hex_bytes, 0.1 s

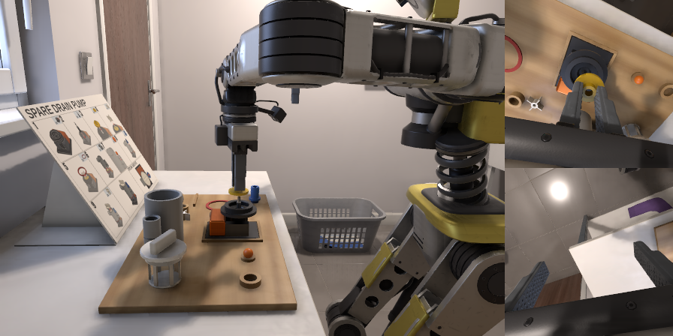R 132 70 1111, 0 100 0, -9 0 -100, 110. L -23 208 673, 0 100 -1, 23 -1 -97, 17. Base. Camera 1130, 1 26 97, 100 -2 0

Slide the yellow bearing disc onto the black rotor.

8008008008008008000008027F1807800800800FFF800800800
